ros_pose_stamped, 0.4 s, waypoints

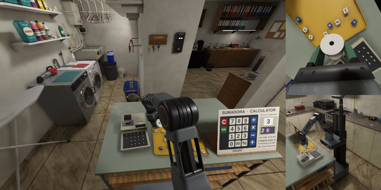R 491 22 135, -22 -35 -91, -86 51 1, 57. Base. Camera 28 159 702, 82 -7 -57, -9 -100 0
pose: {position: {x: 0.4912, y: 0.0222, z: 0.1354}, orientation: {x: 0.485, y: -0.848, z: 0.100, w: 0.189}}
gripper: {position: 0.0569}
base: {forward: 0.0000, left: 0.0000, turn_left: 0.000}

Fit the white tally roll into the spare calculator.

pose: {position: {x: 0.5669, y: 0.1374, z: 0.1374}, orientation: {x: 0.634, y: -0.772, z: -0.025, w: -0.020}}
gripper: {position: 0.0475}
